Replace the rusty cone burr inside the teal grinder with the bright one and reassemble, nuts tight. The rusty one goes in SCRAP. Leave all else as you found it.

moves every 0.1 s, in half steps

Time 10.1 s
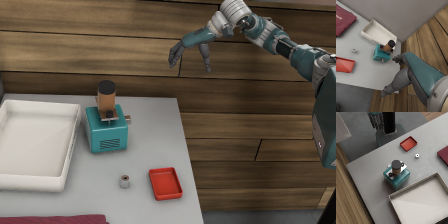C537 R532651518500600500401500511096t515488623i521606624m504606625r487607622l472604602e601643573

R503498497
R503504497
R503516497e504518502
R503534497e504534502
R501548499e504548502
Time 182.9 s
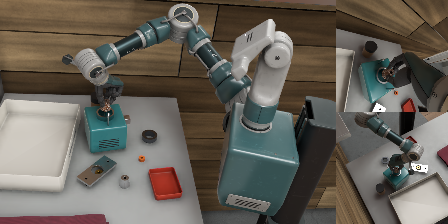C537 R466694520499600499548501588015t516531624i525561625m505560624r490542556l478541551e525625536

R503492497500514500500
R501492499501572499500t500533485i496482493m501486493r499501499l500501499
R501490499501596499500
R501488499503598500500
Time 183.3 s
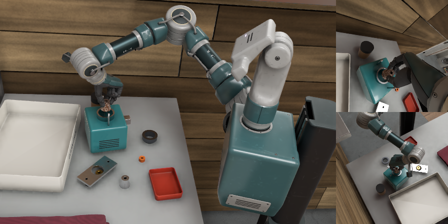C537 R466694520500600500559500581015t515531624i525561625m506561625r490542556l478541551e522626533

R501488499503598500500e474516484
R501488499500556500500e485506490
R503490497500486500500t506532486i496484494e500494497
R504490496499428501500t507531487e517484506
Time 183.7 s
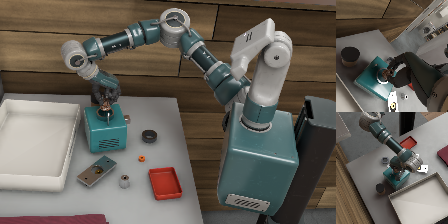C537 R465693520500600500588500548015t512531624i524561625m507562625r489543556l478542550e519628532

R504488496499406501500e527480513
R504488496499402501500
R503490494500400503500t504530487i498484493m499486493
R502490496501440501500
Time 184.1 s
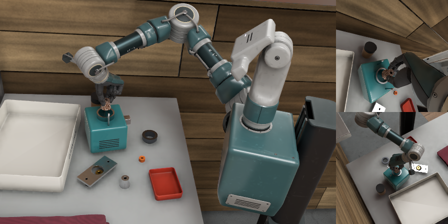C537 R466692520500600499541501591016t516531624i523562626m507561625r489543556l478542550e526624536

R502490496500512500500t503529488
R500490497501572499500t503532486i497482493m499485492
R499490499501594499500t503533485e461512474
R500490500501596499500e467512477
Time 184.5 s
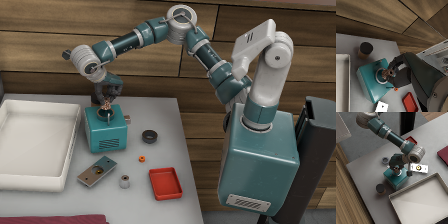C537 R466691520500600500566500575015t515531624i525562625m507562625r489543556l478542550e522626533

R503490500501596499500m498484492e474514484
R503490500501578499500
R501492499500542500500
hold
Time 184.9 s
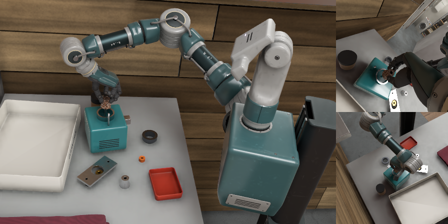C537 R466691520500600500594500533015t513531624i525561625m505562625r489543556l478542550e518628531

hold
R503492497501462501500
R503492497501426501500
R504490496499404501500t506533485m500483491
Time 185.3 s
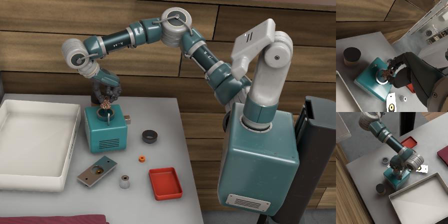C537 R466691520500600500584500554015t514531624i525561625m505562625r489543556l478542550e520627532

R504490496499404501500e531480515
R503490497499402501500e538480519
R503490494501416501500t505533485i496482492m499484492
R502490496500478500500
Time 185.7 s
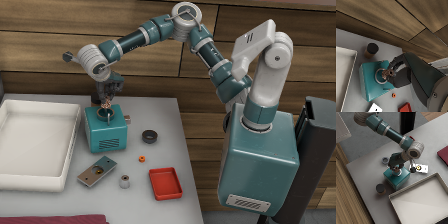C537 R466690520500600499540501591015t516531624i525561625m506561625r489543556l478542550e527623536

R500490497500546500500
R499490499501588499500
R501490499501598499500
R501490499501598499500e469512479
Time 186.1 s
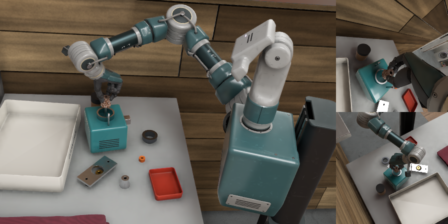C537 R466689520500600500572500570015t516531624i525561625m505560625r489543556l478542550e522625533

R503490500501584499500e478504482
R503492497500522500500e493492490
R503492497499454501500e510486502
R504490496500412503500e524482510
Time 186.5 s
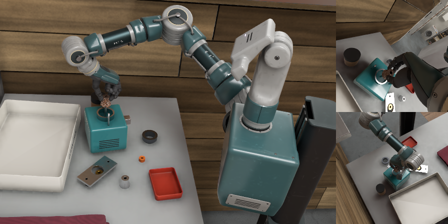C537 R466689520500600500588500548015t516531624i525561625m504560625r489543556l478542550e520624531

R504490496501402501500t502533485i496481492e531484518
R502490496501402501500e539484524
R502490496500416500500
R502490496500478500500
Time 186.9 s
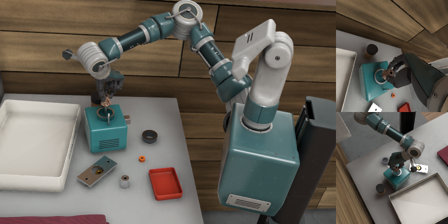C537 R466687520500600500535500594014t516531624i525561625m504560625r489543556l478542550e527621535

R501494499500546500500
R499498499501588499500
R499498499501598499500
R501494499501598499500e469514479
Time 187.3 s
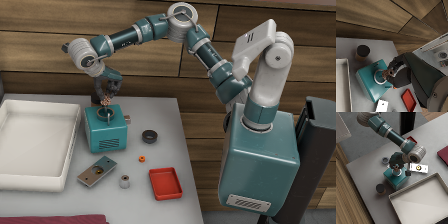C537 R465687520500600500572500569014t515531624i525561625m504560625r489543556l478542550e522623532

R504494499500590500500e478506482
R504496499500558500500
R503496497500524500500
R501496499
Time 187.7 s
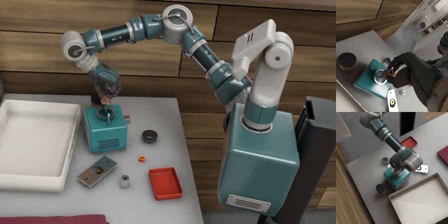C537 R466686520500600500594500533014t515531624i525561625m504560625r489543556l478542550e519624530

hold
hold
Rt502530487m501486493
R503496497t502528488i495483493m501487493
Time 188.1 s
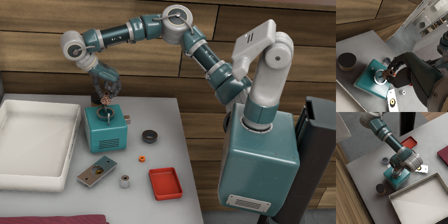C537 R466686520500600500594500533014t515531624i525561625m505560625r489543556l478542550e519624530

R506490494t501527490m501488494
R509484492t502526490i496484494m500489495e503486494
R516480485t502525491i498485495e507482496
R526480475i498486495m500490495e511482500
